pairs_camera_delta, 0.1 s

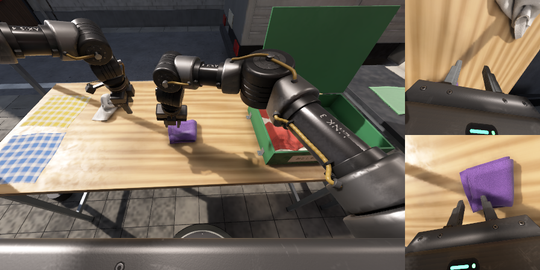R -130 -45 653, -16 40 90, 99 2 16, 39. L -314 -127 649, -9 39 91, -11 -92 38, 48. Base. Head 0 52. Camera 1375, 0 -61 -79

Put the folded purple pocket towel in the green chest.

R: position x=+27 y=-5 z=+6 rotation rx=-1.7 ry=+0.4 rz=-1.1 grip=+5 | L: position x=+0 y=+0 z=+0 | base forward=+0 left=+0 turn_left=+0.0
